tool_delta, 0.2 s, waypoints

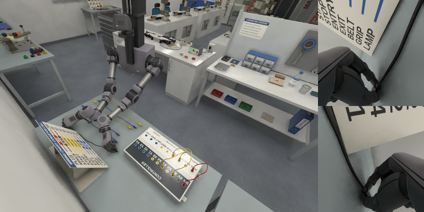R -664 922 708, -67 70 23, -52 -22 -83, 2, tips 13 35 124, 22 60 125, 5 43 74, -11 40 66, -27 38 59. L -253 921 513, 65 70 -28, 18 22 96, 2, tips 13 -33 125, 21 -57 126, 5 -44 72, -11 -40 64, -27 -38 58. Base. Camera 936, 4 68 73, 100 -6 0

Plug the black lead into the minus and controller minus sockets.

R501499502500500500498t503502499i500499499m500500498r500500498l500500499 L501501501500500500498t502497500i500504499m500500499r500500500l500500500 B500500500
